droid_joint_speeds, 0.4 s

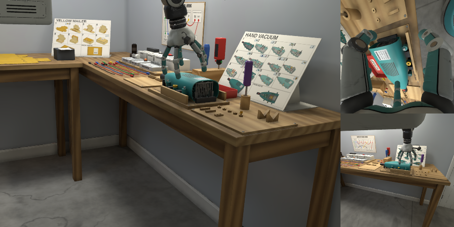R joints 4 42 105 6 16 -119, 647 -35 994, 28 1 -96, -32 94 -9, 145, tips 0 -79 147, 78 -25 147, 48 66 147, -48 66 147, -77 -25 147. Torso joints 856. Base. Camera -25 -1149 1179, 46 84 -27, 88 -47 4

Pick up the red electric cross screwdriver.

[-0.10, 0.00, -0.67, -0.15, 0.99, 0.63, 0.24, 0.000, 0.016, 0.000, -0.030, 0.011, 0.000, -0.018, -0.029, 0.000, 0.018, -0.025, 0.000, 0.031, 0.012, 0.000, 0.000, 0.000, 0.000, 0.000]
